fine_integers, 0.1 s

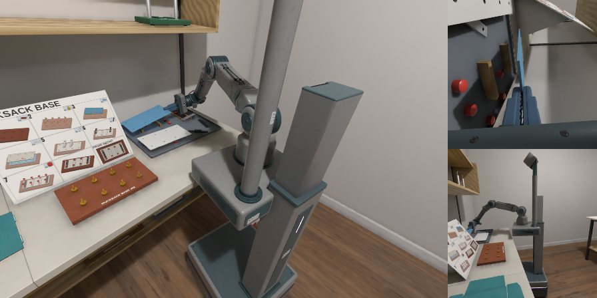R 684 98 92, 1 98 -19, -3 19 98, 2. Base. Camera -375 513 593, 64 -53 -56, -59 -80 8
68366,9818,9169,-325,24035,19785,191,0,0,0

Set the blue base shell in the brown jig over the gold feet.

68257,9827,9764,-316,24015,19820,35,-1,0,5
